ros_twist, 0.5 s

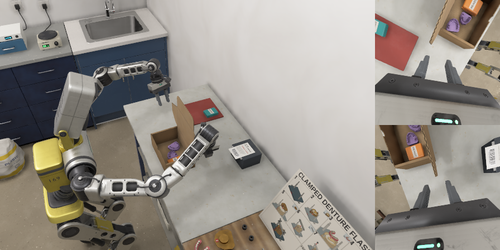R 567 -235 190, 3 31 -95, 100 -4 2, 40. L 542 198 199, 10 -31 -94, -97 -23 -3, 40. Base. Camera 139 -1064 1242, 29 67 -68, 92 -40 -1

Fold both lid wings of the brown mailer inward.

right_twist: {linear: {x: 0.003, y: 0.001, z: 0.000}, angular: {x: 0.01, y: 0.00, z: 0.01}}
right_gripper: {position: 0.040}
left_twist: {linear: {x: 0.059, y: -0.015, z: -0.017}, angular: {x: 0.04, y: 0.02, z: -0.44}}
left_gripper: {position: 0.040}
cmd_vel: {linear: {x: 0.000, y: 0.000}, angular: {z: 0.000}}
